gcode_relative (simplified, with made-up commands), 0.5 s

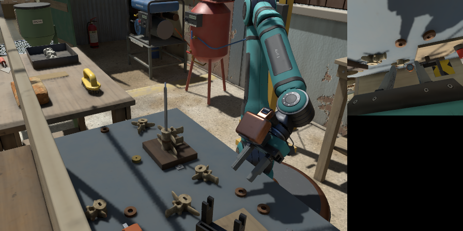R 363 307 77, 77 12 -63, -15 99 0, 48. Camera 794 828 579, -36 -81 -46, -91 40 0

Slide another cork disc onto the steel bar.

G91 G1 X0.1 Y0.6 Z-46.8
